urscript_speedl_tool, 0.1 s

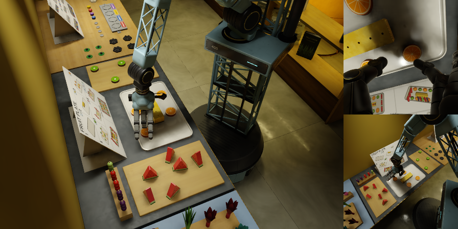R -123 1051 903, 0 100 -2, 2 -2 -100, 59, tips 0 -43 176, 30 115 165, 0 40 178, -30 117 163. Base. Camera 1129, 0 75 66, 100 0 0

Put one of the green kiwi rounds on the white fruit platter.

speedl(in_tool([-0.029, -0.257, -0.038, -0.01, 0.07, 0.18]), a=5)
rq_move(146)
set_thumb([0.000, 0.000, 0.000])
set_index([0.000, 0.010, -0.014])
set_middle([0.000, 0.000, 0.000])
set_ring([0.000, 0.000, 0.000])
set_base([0.000, 0.000, 0.00])
